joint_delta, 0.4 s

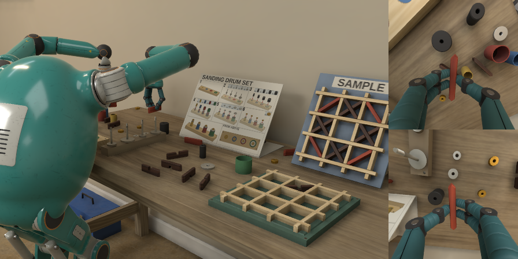R joints 123 62 -88 91 104 -84 -21, 555 -164 899, -1 0 -100, 24 97 0, 6, tips 0 -13 144, 12 10 146, -12 10 146. L joints 129 51 -93 87 -72 81 86, 553 83 899, 0 0 -100, 90 43 0, 6, tips 0 11 145, 12 -11 146, -12 -11 146. Torso joints 376. Base. Camera -1101 -926 1320, 91 31 -28, 33 -94 0

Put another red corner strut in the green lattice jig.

R500501500501500500500494t500524487i500481491m500481491 L500499500500500501497494t500476486i500520491m500519491 B493484470
